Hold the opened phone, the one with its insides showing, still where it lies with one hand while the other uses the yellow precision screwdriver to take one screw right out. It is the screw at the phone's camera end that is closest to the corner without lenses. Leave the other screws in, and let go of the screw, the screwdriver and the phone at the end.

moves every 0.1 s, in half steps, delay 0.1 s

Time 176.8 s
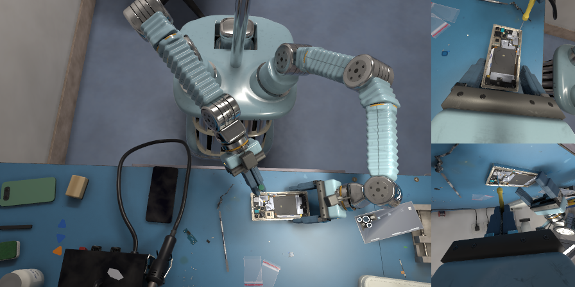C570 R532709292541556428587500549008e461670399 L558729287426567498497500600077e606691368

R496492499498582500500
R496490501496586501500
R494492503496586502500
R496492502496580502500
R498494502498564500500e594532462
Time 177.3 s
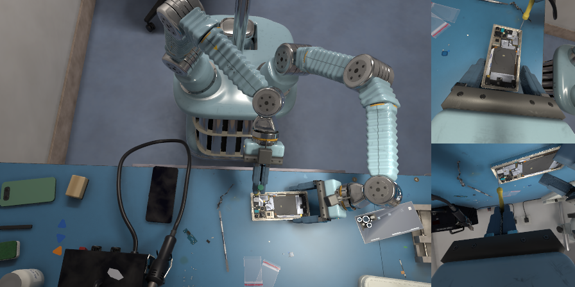C570 R531709292487556418599501485008e484670399 L558729287426567498497500600077e606691368

R499496504498544500500
R497500504
R498502502
R498500502500502500500
R500500502
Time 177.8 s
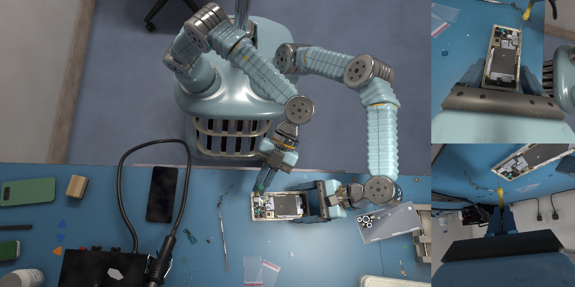C570 R530709292461555426589501454008e498675393 L558729287425567498497500600077e606691368

hold
hold
hold
R498494500
R498492500498500500500
hold
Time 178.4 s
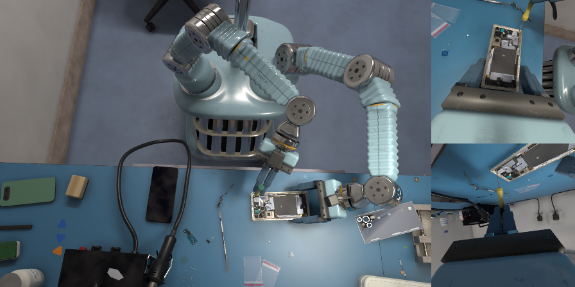C570 R531709292460555426588501453008e498675393 L558729287425567498497500600077e606691368

R498498502
hold
hold
R498498502
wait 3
R498498502
hold
R498500502
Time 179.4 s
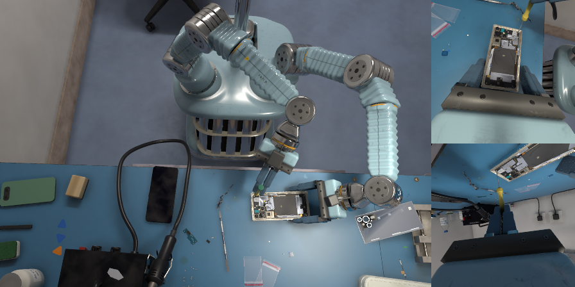C570 R531710292460554426588501453008e498675393 L558729287425567498497500600077e606691368

R498500502
R498502502
R498504502500498500500
R496504501500492500500
R496504501502486500500
R496504501502478500500
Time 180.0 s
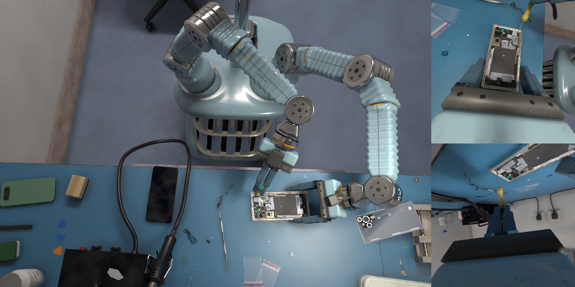C570 R531710292462553425589501455008e497674394 L558729287425567498497500600077e606691368

R498504500502472500500
R498504500502468500500
R498504500502466500500
R498504500502466500500
R498504500502466502500
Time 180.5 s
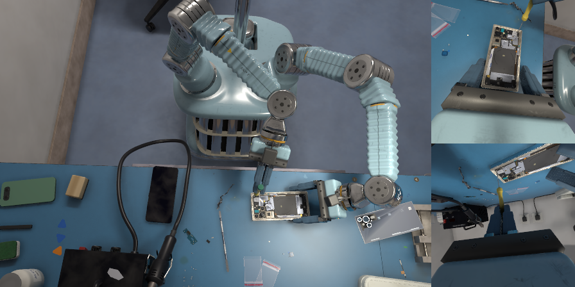C570 R531710292484554417598500481008e484670399 L558729287425567498497500600077e606691368

R498504502502466502500
R498504502502466500500
R498504500504466499500
R498504500504466501500
R498504502502466502500
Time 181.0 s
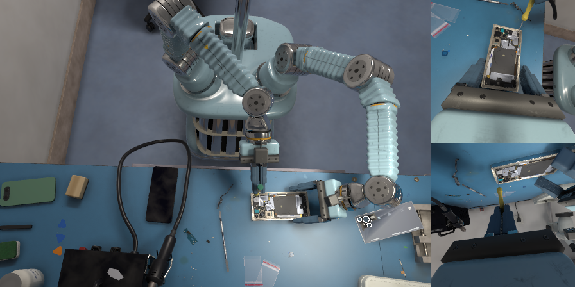C570 R531710292506554416600500507008e474669401 L558729287425567498497500600077e606691368

R498504502500466502500
R498504502502466502500
R500504502502466502500
R498504502502466500500
R498504500502466502500
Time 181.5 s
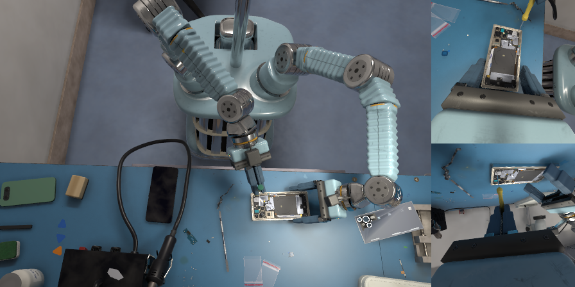C570 R532710292533555423592500539008e463669401 L558729287425567498497500600077e606691368

R498504500502466502500
R498504500500468502500
R498504500500468500500
R500504500500466502500
R500504500500466502500
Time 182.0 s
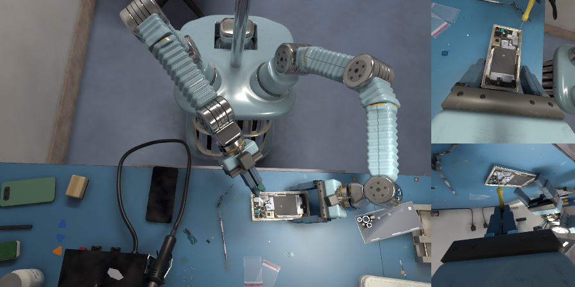C570 R532710292553555435577499563008e455672396 L558729287426567498497500600077e606691368

R500504502500466502500
R500504502500466500500
R500504500500464500500
R500504500500466500500
R500504502500466502500
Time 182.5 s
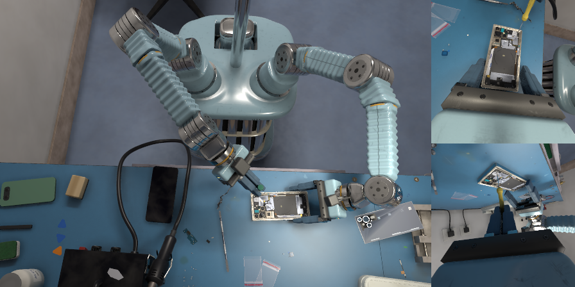C570 R532710292570555454555499583008e449678387 L558729287426567498497500600077e606691368

R500504502500466500500
R500504502500466500500
R498504500500466500500
R500504502500466500500
R500504500500466500500
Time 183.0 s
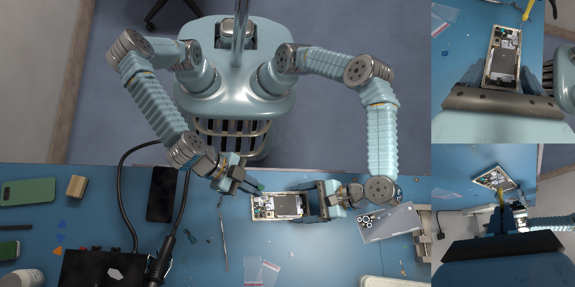C570 R532710293580555477529499596008e447686375 L558729287426567498497500600077e606691368

R500504502500466502500
R500504502500466502500
R500504502500466500500
R500504502498472500500
R500504502498480500500
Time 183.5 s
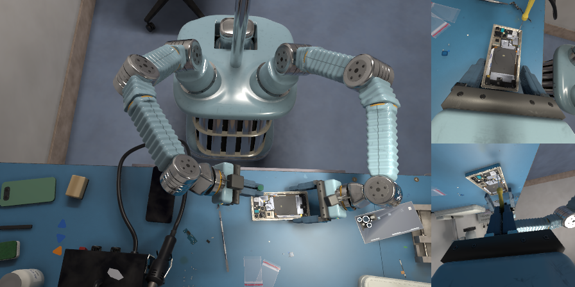C570 R532710293584555499503498600008e451694365 L558729287426567498497500600077e606691368

R500504502498488500500
hold
hold
R500498500
R500492500500502502500
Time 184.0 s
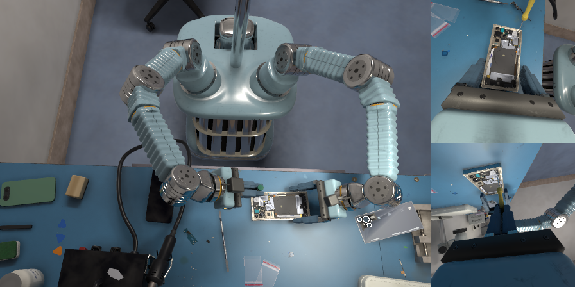C570 R532710293583555507493499600008e454697361 L558729287426567498497500600077e606691368

R500490500500516500500
R498488502500534500500
R498492502498556500500
R498496500498572502500
R498498498498582502500
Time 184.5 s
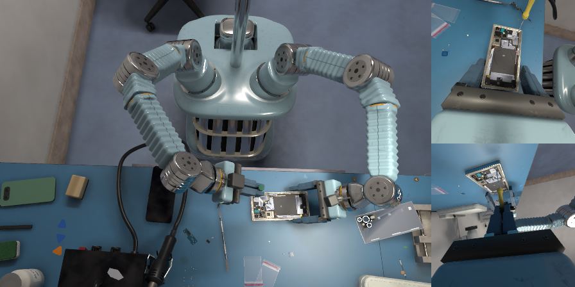C570 R533708293583555489514499599008e449689370 L558729287426567498497500600077e606691368

R496498499498586502500
R494496501498584500500
R494494501498576500500
R496494501498566500500
R498494500498562500500
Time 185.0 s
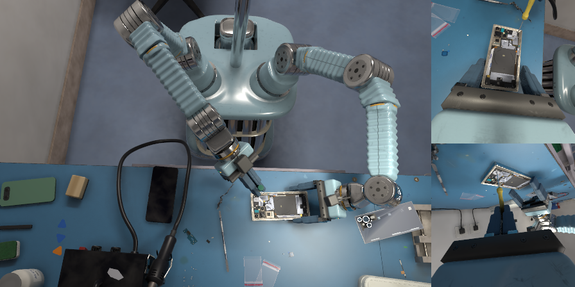C570 R532709292555556438575500567008e455673395 L558729287426567498497500600077e606691368

R496494502500564500500
R496494501498574500500
R496494499498582502500
R496490499496586502500
R494490501496586502500
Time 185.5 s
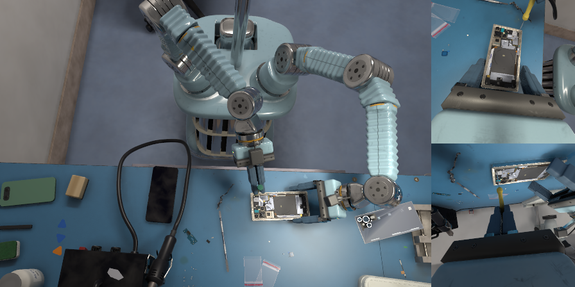C570 R531709292506556417600500507008e477669400 L558729287426567498497500600077e606691368

R496492502496580502500
R499494504496564502500
R499496504498544500500
R499500504498522500500
R498502502
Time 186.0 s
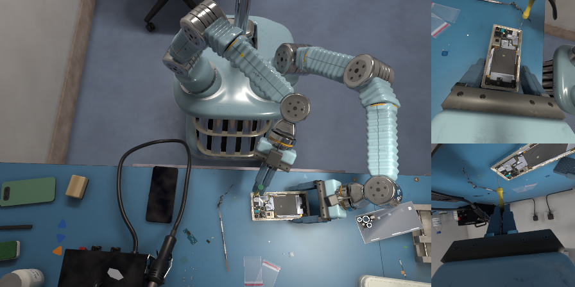C570 R530708292463555425590501456008e496674394 L558729287425567498497500600077e606691368

hold
R500500502
hold
hold
hold
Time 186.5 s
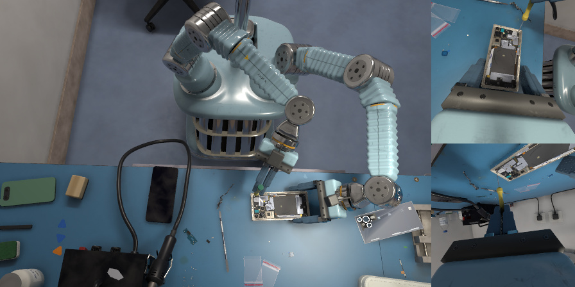C570 R531709292461554426589501453008e498675394 L558729287425567498497500600077e606691368

hold
R498498500
R498500502
R498500502
R498502502
hold
R496504502502494500500
R496504501502486500500
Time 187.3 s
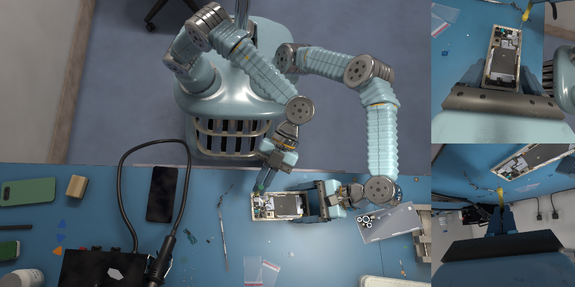C570 R531709292462554425589501455008e498674394 L558729287425567498497500600077e606691368

R496504501502478500500
R498504500502472500500
R498504502502468500500
R498504502502466500500
R498504502502466500500
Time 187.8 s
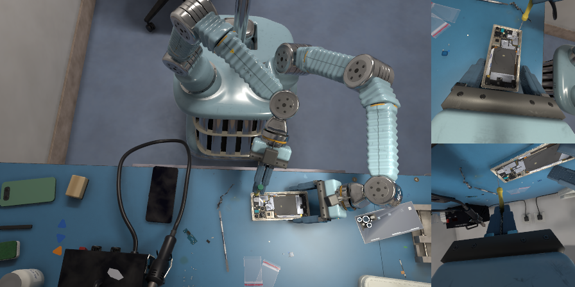C570 R531709292479554418597500475008e489671397 L558729287425567498497500600077e606691368

R498504500502466502500
R498504500502466502500
R498504500502466502500
R498504500502466500500
R498504502504466501500
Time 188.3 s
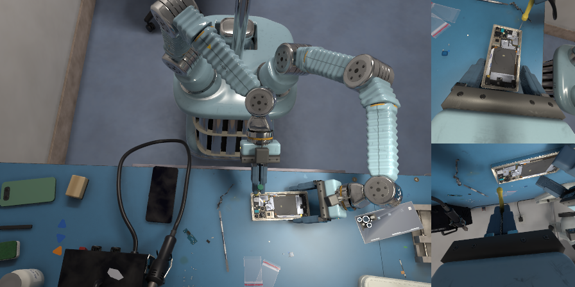C570 R531710292503554416600500504008e477669401 L558729287425567498497500600077e606691368

R500504502502466502500
R500504502502466502500
R500504502502466500500
R498504502502466502500
R498504502502466502500
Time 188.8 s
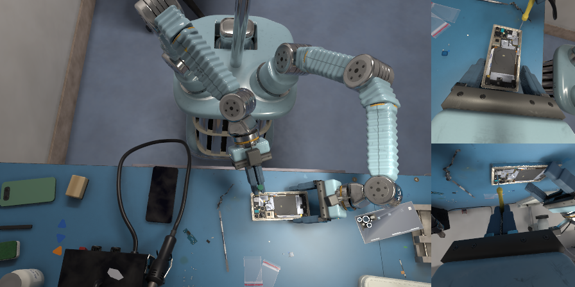C570 R531710292528554421594500533008e467669402 L558729287425567498497500600077e606691368

R498504502502466502500
R500504502502466502500
R500504502500466502500
R500504500500466502500
R498504500500466502500
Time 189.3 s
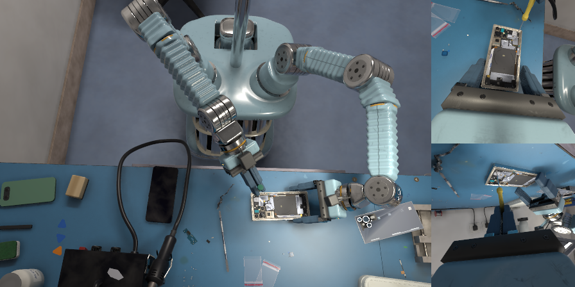C570 R532710292550555432581500559008e458671399 L558729287425567498497500600077e606691368

R500504500502466502500
R500504502502466500500
R500504502500466500500
R500504502500466500500
R500504502500464502500
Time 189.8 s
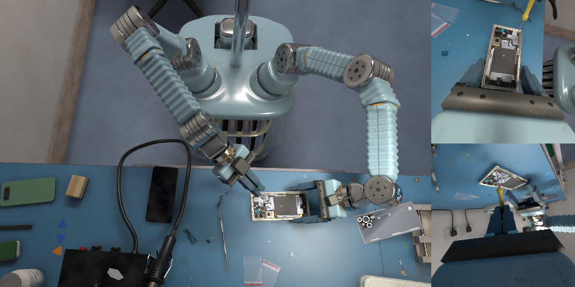C570 R532710292567555450560499580008e451675391 L558729287426567498497500600077e606691368

R500504502500464502500
R500504502500466500500
R500502502500466500500
R500502502500466500500
R500502502500466500500
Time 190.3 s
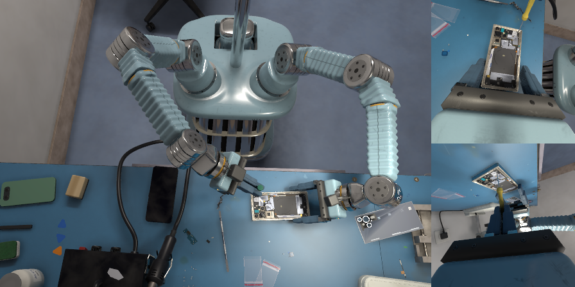C570 R532710293579555472534499594008e447683380 L558729287426567498497500600077e606691368

R500502502498466500500
R502502502498466500500
R502502502500466502500
R500502502500466500500
R500502502500472500500
